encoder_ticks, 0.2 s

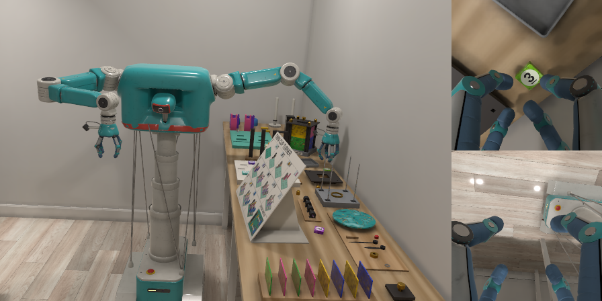R joints 71 55 -69 114 -96 87 111, 410 -196 127, 0 0 -100, -78 62 0, 67, tips 0 -40 123, 41 0 123, 0 40 123, -40 0 123. L joints 39 110 -103 65 -32 51 120, 146 797 70, -1 -1 -100, -100 -1 1, 43, tips 0 28 123, 28 0 123, 0 -28 123, -5 0 114. Torso joints 470. Base. Camera 2081 199 665, -96 5 -29, 3 100 6
2859,2674,1265,3345,957,3042,3316,67,0,-40,123,41,0,123,0,40,123,-40,0,123,2492,3294,879,2792,1681,2626,3415,43,0,28,123,28,0,123,0,-28,123,-5,0,114,470,0,0,2048

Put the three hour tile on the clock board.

2859,2674,1265,3345,957,3042,3316,67,0,-40,123,40,0,123,0,40,123,-40,0,123,2461,3248,863,2756,1734,2599,3382,43,0,28,123,27,0,123,0,-28,123,1,0,109,470,0,0,2048
